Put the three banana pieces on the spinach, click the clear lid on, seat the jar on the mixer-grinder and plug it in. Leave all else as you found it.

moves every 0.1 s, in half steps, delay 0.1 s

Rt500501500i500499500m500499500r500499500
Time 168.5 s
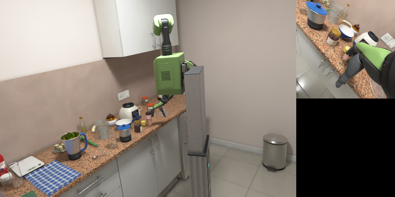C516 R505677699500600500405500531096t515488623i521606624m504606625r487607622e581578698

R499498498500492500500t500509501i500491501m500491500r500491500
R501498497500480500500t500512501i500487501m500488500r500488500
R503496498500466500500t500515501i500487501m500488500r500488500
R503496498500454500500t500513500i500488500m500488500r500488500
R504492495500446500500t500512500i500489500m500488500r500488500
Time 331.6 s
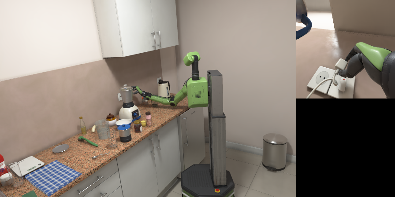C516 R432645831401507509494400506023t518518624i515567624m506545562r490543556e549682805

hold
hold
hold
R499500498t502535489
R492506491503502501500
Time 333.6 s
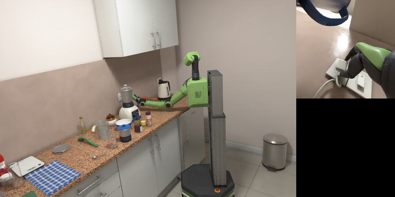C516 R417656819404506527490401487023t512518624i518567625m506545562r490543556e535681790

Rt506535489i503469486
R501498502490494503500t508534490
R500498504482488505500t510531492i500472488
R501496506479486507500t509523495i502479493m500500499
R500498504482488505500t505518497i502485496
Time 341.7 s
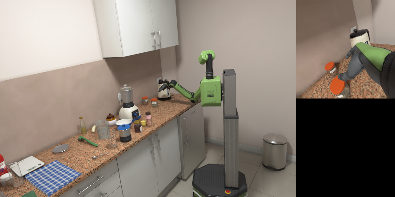C516 R514659853420557517514491599042t515508624i515585626m506544574r490540566e607682815

hold
hold
hold
Ri500501500m500500501
Rt500495501i501506501m499501512r500499505
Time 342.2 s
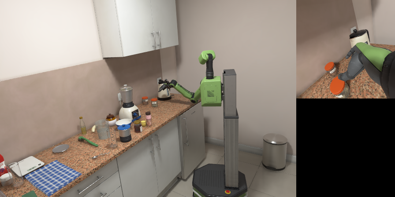C516 R515658853419557517514491599042t515508624i515586626m506544574r490540566e607682815

Rt500488500i503513500m498510532r499501525
Rt500484499i505515499m498539546r497527550
Rt500486498i505513498m498559535r497555548
Rm500543515r498562525
Rm500524501r500535504
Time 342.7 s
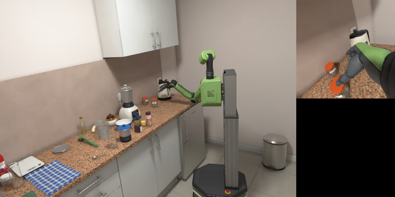C516 R515658853419557517514491599096t515489623i521605624m504597626r487590624e607682815

Rm500510500r501517498
hold
Rr500504499
R496504497
R486518496498496501500
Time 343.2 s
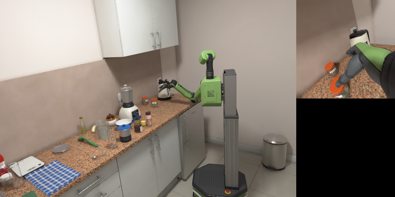C516 R515658853419557517514491599096t515488623i521606624m504606626r488607622e607682815

R473536492496492500500
R461552487494490501500
R453564485491490500500
R448570485491490500500
R449570487491490500500
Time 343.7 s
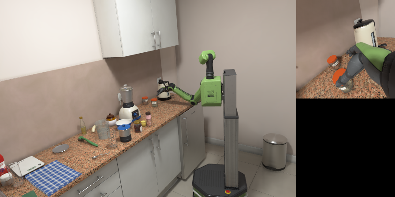C516 R503674849418557505505497600096t515488623i521606624m504606626r488607621e603687808

R457564492494492501500
R466554496496492500500
R477540499
R484526500500496500500
hold
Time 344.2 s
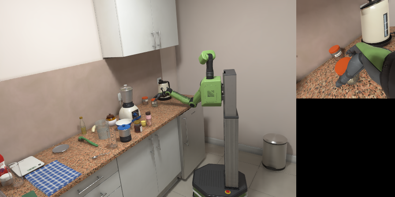C516 R496685848418557500499500600096t515488623i521606624m504606626r488607621e600690803

R498504501
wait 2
Rt500509501i500496501m500495500r500495500
hold
Rt500508501i500493501m500496500r500495500
Rt500506500i500494500m500496500r500495500
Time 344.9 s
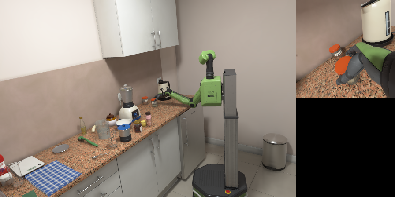C516 R496685848418557500499500600090t515496624i521602625m504602625r488602621e600690803

Rt500506500i500495500m500495500r500495500
Rt500505500i500496500m500495500r500495500
Rt500506500i500495500m500495500r500495500
Rt500506500i500495500m500495500r500495500
Rt500506500i500495500m500495500r500495500
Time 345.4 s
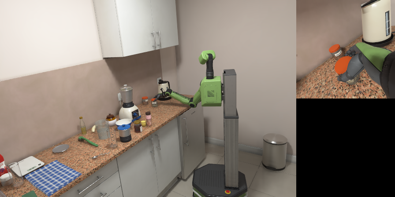C516 R496685848418557500499500600073t515505624i521592625m504595625r488594621e600690803

Rt500505500i500495500m500495500r500495500
Rt500499500i499500500m500495500r500495500
Ri500501500m500495500r500495500
Rt500509500i500495500m500499500
Rt501522498i500488500m500498499r500498500
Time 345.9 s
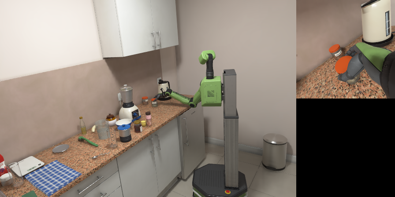C516 R496685848418557500499500600067t515506624i521589625m504589626r488587621e600690803

Rt501532495i500484499m500494499r500497500
Ri499484499m500492499r500496500
Rt501531495i499482499m500490499r500495500
hold
hold
R499486498
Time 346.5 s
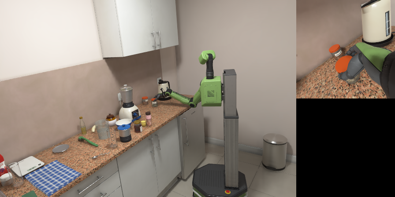C516 R496685848418557500499500600064t516509624i521588625m503589625r487587621e600690803

R498472492
R494466473500496500500
R488474454500492500500
R482484435500488500500
R479494425500484500500
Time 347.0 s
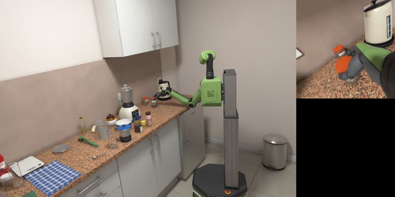C516 R494679838418557495493500600064t516509624i521588625m503589625r487587621e597690800

R476500417500482500500
R476500417500482500500
R476500417500482500500
R475500418500482500500t500531494m501491499r501495500
R477502421500482500500
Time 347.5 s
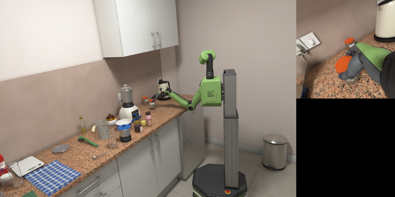C516 R489679819420558483479500598064t516509624i521588625m503589625r487587621e592695789

R479504429500484500500
R484516447500488500500
R489526465498492501500
R496530481500494500500
R498522492
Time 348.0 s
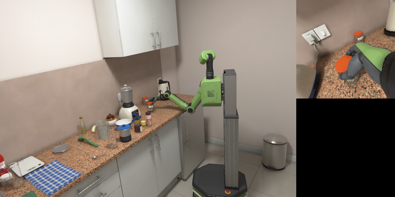C516 R485684807422558475469500595064t515510624i521588625m504589625r487587621e591698781

R499512498
hold
hold
Rt500523497i500487500m500493500r501496500
Rt500508500i500495500m500498500r500499500
Rt500499500i500501500m500501500r500501500
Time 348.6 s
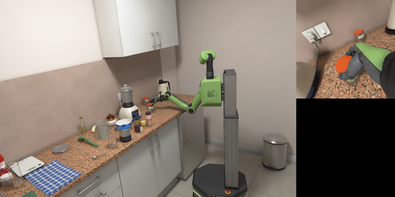C516 R485685807422558475469500595065t515509624i521588625m504589625r488587621e592698780

Rt500498500i500502500m500502500r500502500
Rt500498500i500503500m500503500r500504500
Rt500497500i500504500m500504500r500505500
Rt500487499i500511500m500511500r500511500
Rt500481498i500512500m500514500r500515500
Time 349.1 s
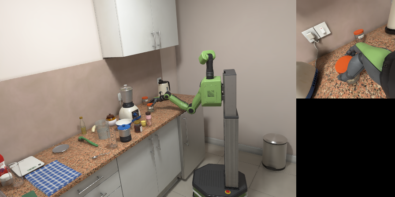C516 R485685807422558475469500595086t515498624i521599625m504599625r487598622e592698780

Ri500510499r500512500
Rt500493499
Rt500499500
hold
hold
hold
